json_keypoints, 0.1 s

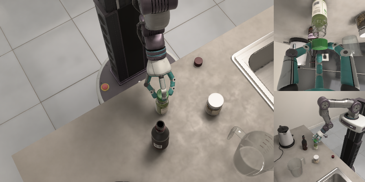R 416 -131 142, 63 -23 -74, 65 68 34, 35, tips 0 -26 123, 24 14 124, -16 9 122. Camera 780 -379 1195, -37 16 -92, 52 85 -6
{"arm": {"points": [340.3, -103.3, 231.1, 397.8, -150.2, 132.8, 433.7, -112.5, 151.5], "thumb": [0.0, -26.4, 123.4], "index": [24.2, 14.0, 123.9], "middle": [-16.3, 9.4, 121.5]}}

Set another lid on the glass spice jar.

{"arm": {"points": [341.1, -103.8, 228.8, 403.4, -145.5, 133.0, 429.8, -117.9, 146.7], "thumb": [0.0, -19.6, 121.6], "index": [15.4, 9.1, 121.6], "middle": [-16.5, 8.9, 121.6]}}
